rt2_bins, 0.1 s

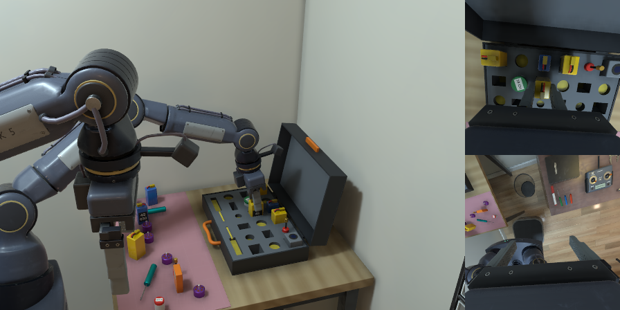R 366 -253 1255, 0 0 -100, 0 -100 0, 110. L 651 393 879, 17 3 -99, 17 -99 0, 29. Base. Camera 444 -771 1669, 10 87 -47, 99 -12 0

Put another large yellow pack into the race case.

0 128 128 128 128 128 128 0 128 128 126 128 128 128 161 128 128 128
